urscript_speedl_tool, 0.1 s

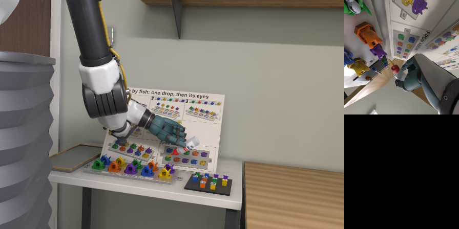R 59 234 998, 77 25 -59, 49 37 79, 14, tips 15 25 124, 15 65 126, 7 45 62, -10 42 56, -22 42 51. Base. Camera 336, 1 13 99, 100 -6 0

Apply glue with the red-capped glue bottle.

speedl(in_tool([0.086, -0.024, -0.148, -0.35, 0.94, -0.17]), a=5)
rq_move(254)
set_thumb([0.000, 0.000, 0.000])
set_index([0.000, 0.000, 0.000])
set_middle([0.000, 0.000, 0.000])
set_ring([0.000, 0.000, 0.000])
set_little([0.000, 0.000, 0.000])
set_base([0.000, 0.000, 0.00])
